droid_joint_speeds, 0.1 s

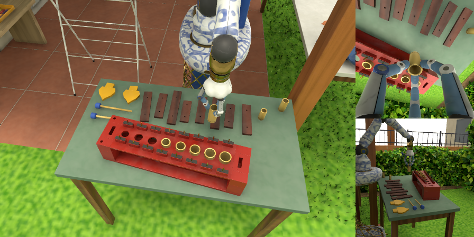R joints -17 27 -12 103 7 51 -79, 509 59 223, 0 0 -100, 17 99 0, 27, tips 0 -21 146, 19 11 146, -18 11 146. Torso joints 587. Base. Camera 1091 16 901, -60 -9 -79, -15 99 0

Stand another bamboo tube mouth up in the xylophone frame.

[0.47, 0.16, -0.01, -0.45, 0.04, 0.30, -0.51, 0.92, 0.000, 0.000, 0.000, 0.000, 0.000, 0.000, 0.000, 0.000, 0.000, 0.000, 0.000, 0.000, 0.00]
